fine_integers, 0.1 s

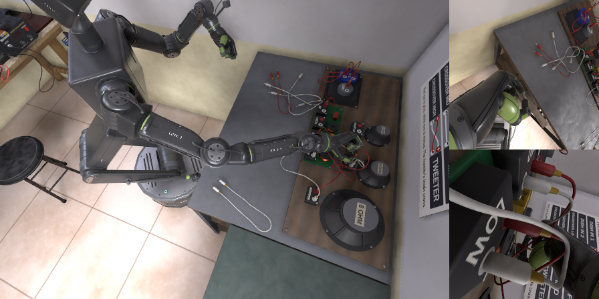R 746 -536 63, 51 -76 -41, 84 54 4, 0, tips 18 35 106, 19 56 108, 7 45 64, -10 43 57, -22 41 52. L 477 50 120, -16 -87 -46, -68 -24 69, 4, tips 17 -33 107, 18 -61 108, 7 -43 74, -10 -40 66, -21 -40 59. Base. Camera 256 -732 807, 7 47 -88, 94 -32 -9
74574,-53630,6259,9994,17814,-5914,31,1849,3509,10554,1884,5573,10848,659,4507,6392,-1001,4300,5715,-2169,4122,5202,47666,4967,11954,18748,-8553,3054,400,1744,-3321,10653,1801,-6110,10761,664,-4332,7374,-958,-4022,6558,-2143,-3954,5919,0,0,0

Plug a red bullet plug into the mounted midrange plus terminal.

74518,-53559,5629,9986,17803,-5939,3,1996,4611,10001,2034,4572,10297,661,4508,6369,-1009,4308,5709,-2131,4118,5163,47691,4952,11944,18748,-8552,3051,377,1732,-3261,10640,1798,-6086,10757,657,-4367,7311,-959,-4023,6561,-2103,-3954,5870,-6,-4,-3
